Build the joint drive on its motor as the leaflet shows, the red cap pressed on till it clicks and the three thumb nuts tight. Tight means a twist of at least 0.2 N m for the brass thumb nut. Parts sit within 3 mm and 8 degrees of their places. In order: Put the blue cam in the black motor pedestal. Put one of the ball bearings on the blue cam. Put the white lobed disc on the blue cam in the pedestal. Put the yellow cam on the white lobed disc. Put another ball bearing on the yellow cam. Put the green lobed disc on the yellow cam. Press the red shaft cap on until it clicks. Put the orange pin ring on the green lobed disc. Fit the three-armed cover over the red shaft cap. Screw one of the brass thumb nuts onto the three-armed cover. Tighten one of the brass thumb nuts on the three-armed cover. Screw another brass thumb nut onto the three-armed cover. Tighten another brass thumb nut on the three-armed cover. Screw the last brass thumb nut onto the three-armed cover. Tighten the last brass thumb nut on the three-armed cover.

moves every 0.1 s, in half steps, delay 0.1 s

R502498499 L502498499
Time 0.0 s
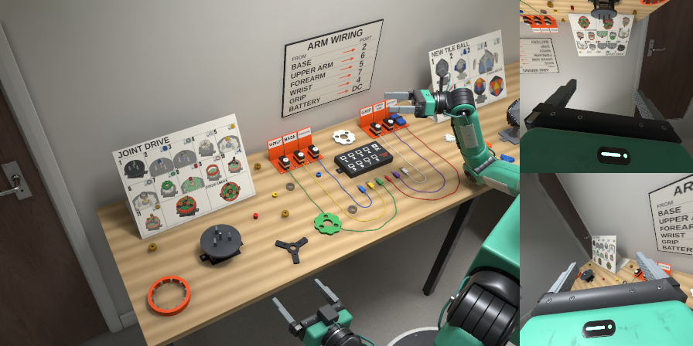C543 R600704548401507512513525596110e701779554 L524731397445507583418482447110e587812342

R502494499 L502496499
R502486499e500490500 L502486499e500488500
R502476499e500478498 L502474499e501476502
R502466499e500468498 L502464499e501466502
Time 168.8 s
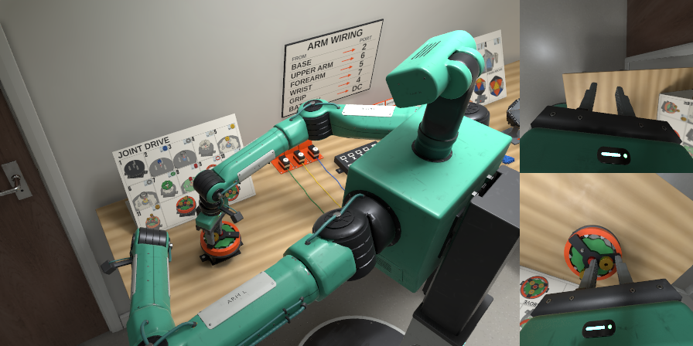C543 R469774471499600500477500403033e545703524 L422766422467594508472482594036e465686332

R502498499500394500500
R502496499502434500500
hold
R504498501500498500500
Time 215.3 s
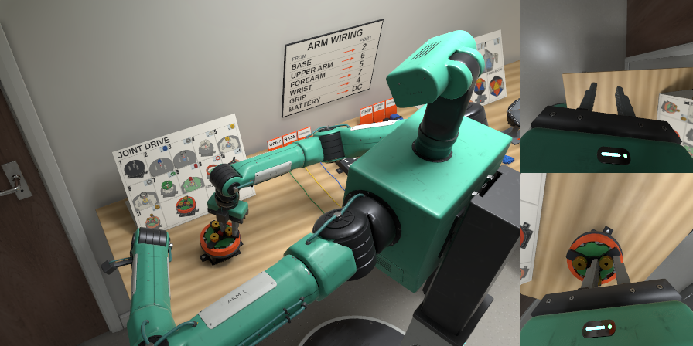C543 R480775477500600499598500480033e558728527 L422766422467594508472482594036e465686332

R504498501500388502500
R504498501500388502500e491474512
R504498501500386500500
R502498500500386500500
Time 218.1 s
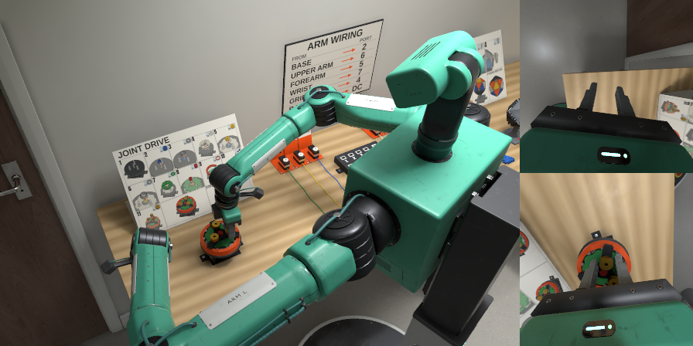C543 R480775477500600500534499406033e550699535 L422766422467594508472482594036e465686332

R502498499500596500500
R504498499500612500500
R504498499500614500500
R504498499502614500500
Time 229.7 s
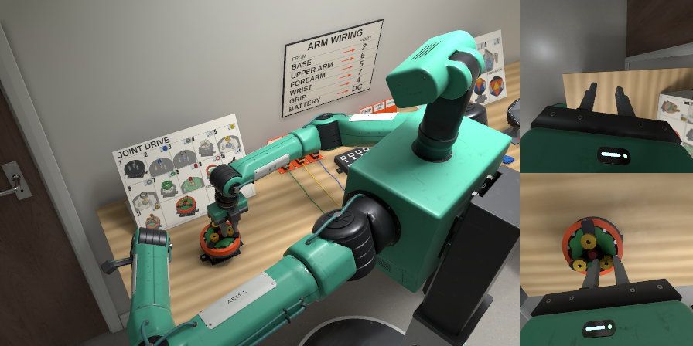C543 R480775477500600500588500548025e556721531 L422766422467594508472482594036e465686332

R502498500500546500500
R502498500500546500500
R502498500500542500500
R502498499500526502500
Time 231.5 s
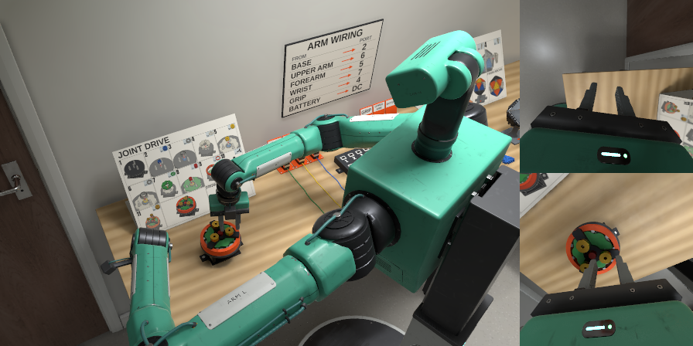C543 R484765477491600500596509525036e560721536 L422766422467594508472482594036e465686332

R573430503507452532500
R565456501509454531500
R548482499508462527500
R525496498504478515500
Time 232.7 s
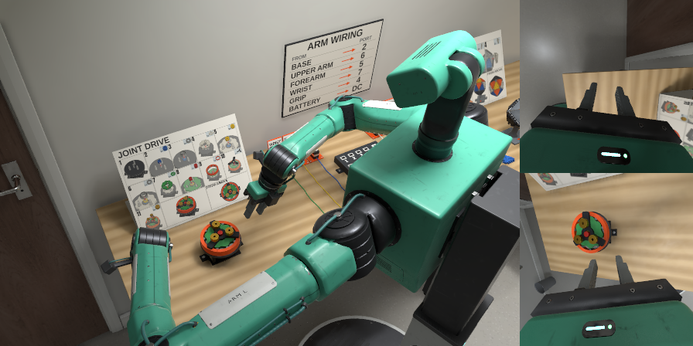C543 R497755477466594499576529558036e572718551 L422766422467594508472482594036e465686332

hold
hold
hold
hold
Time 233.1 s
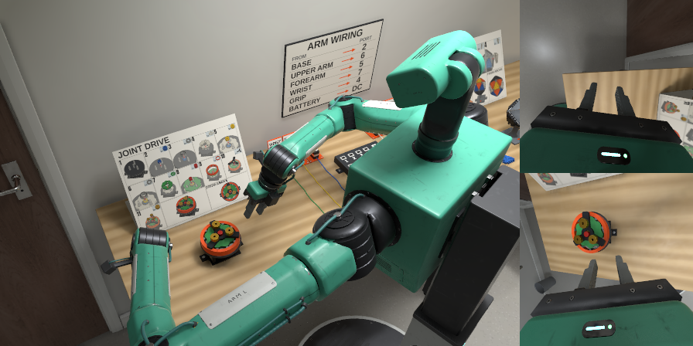C543 R497755477466594499576529558036e572718551 L422766422467594508472482594036e465686332

hold
hold
hold
hold
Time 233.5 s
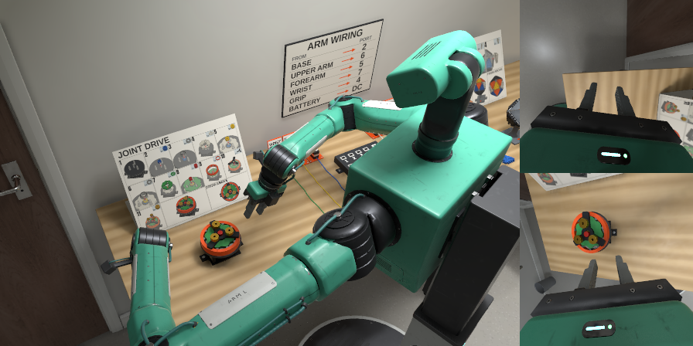C543 R497755477466594499576529558036e572718551 L422766422467594508472482594036e465686332

done
